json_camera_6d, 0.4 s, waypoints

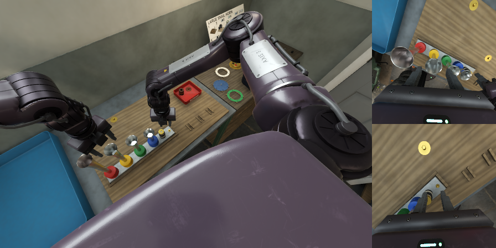R -106 0 723, -3 45 89, 100 -4 5, 34. L -294 80 515, -1 50 87, 44 -77 45, 62. Camera 751, 0 -50 -87
{"right": {"position": [-0.106, 0.000, 0.723], "rotation": [-0.062, -0.894, 0.444, 0.998, -0.044, 0.050], "gripper": 0.034}, "left": {"position": [-0.294, 0.080, 0.515], "rotation": [-0.896, -0.388, 0.215, 0.444, -0.774, 0.452], "gripper": 0.062}}

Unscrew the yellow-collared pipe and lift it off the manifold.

{"right": {"position": [-0.100, -0.024, 0.725], "rotation": [-0.415, -0.884, 0.217, 0.899, -0.361, 0.248], "gripper": 0.016}, "left": {"position": [-0.293, 0.079, 0.515], "rotation": [-0.896, -0.388, 0.214, 0.444, -0.774, 0.452], "gripper": 0.062}}
